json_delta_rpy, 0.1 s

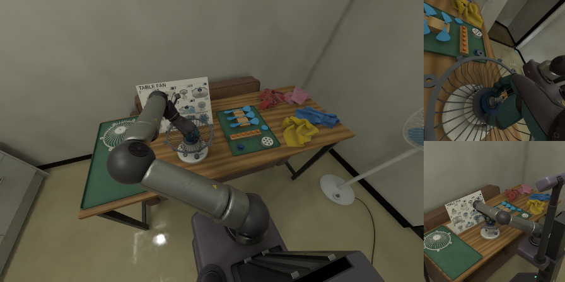R 500 98 138, 0 0 -100, -62 -79 0, 48, tips 14 15 124, 23 79 126, 6 78 125, -10 43 56, -22 42 51. Base. Camera 13 133 707, 59 -19 -79, -30 -95 0

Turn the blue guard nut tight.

{"arm": {"grip": 0.34}}
